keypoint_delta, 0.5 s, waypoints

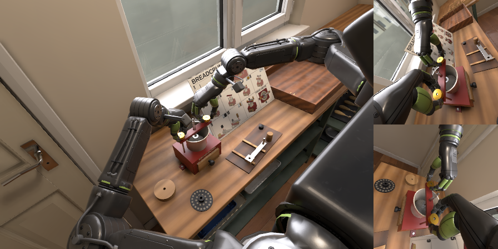R 6 504 558, 0 100 1, -99 0 -17, 21, tips 14 28 124, 24 64 125, 6 64 125, -10 41 58, -21 40 53. L -91 504 480, 0 100 0, -40 0 -92, 21, tips 15 -28 124, 24 -64 125, 6 -64 126, -10 -41 58, -21 -40 53. Base. Camera 682, -9 69 72, 99 13 0

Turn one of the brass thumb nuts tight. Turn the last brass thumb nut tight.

R499500500485500483517500516t502515496i499493498m499495498r499503497l500501498 L500499501493500524506500473t498490497i499504499m500506498r500500499l500499498 B500500500
